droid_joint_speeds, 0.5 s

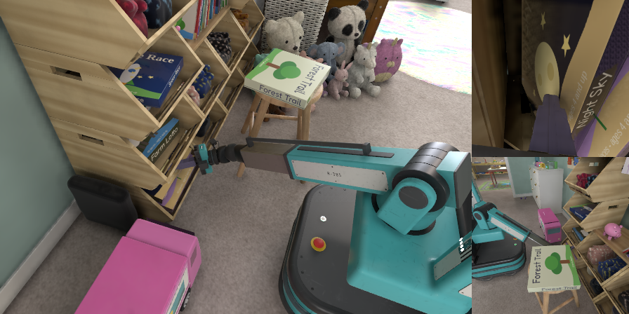R joints 25 56 210 99 -53 -25, 828 -130 165, 85 48 -23, -26 -1 -97, 0. Torso joints 110. Camera 349 596 1157, 18 -66 -73, -94 -34 7

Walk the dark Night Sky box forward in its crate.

[0.01, -0.02, -0.006, 0.01, -0.01, -0.02, 1.00, 0.000]
